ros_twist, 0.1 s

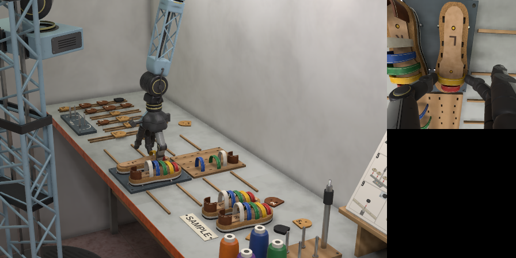R 314 -324 63, 0 0 -100, 42 91 0, 59, tips 0 -43 176, 30 102 174, 0 39 178, -30 94 176. Base. Camera -1354 -1748 1020, 75 56 -36, 60 -80 1

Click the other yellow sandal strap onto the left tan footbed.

twist: {linear: {x: -0.008, y: -0.005, z: -0.027}, angular: {x: 0.00, y: 0.00, z: 0.00}}
gripper: {position: 0.044}
thumb: {thumb_x: 0.000, thumb_y: 0.042, thumb_z: -0.012}
index: {index_x: 0.000, index_y: 0.010, index_z: 0.002}
middle: {middle_x: 0.000, middle_y: -0.058, middle_z: -0.022}
ring: {ring_x: 0.000, ring_y: 0.019, ring_z: 0.001}
cmd_vel: {linear: {x: 0.000, y: 0.000}, angular: {z: 0.00}}
